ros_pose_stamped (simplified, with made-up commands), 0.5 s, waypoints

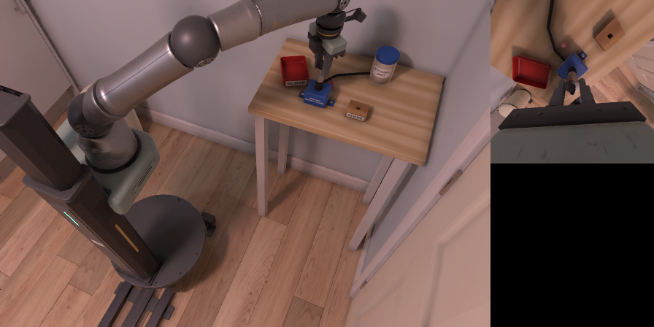R 445 -494 134, 0 0 -100, -65 -76 0, 27. Base. Camera -360 -642 890, 48 25 -84, 40 -92 -5
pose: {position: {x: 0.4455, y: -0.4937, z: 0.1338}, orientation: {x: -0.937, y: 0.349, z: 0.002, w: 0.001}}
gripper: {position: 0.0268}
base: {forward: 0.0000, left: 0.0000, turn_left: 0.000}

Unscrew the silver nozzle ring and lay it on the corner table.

pose: {position: {x: 0.4455, y: -0.4937, z: 0.1358}, orientation: {x: -0.936, y: 0.352, z: 0.001, w: -0.001}}
gripper: {position: 0.0378}
base: {forward: 0.0004, left: 0.0002, turn_left: 0.000}
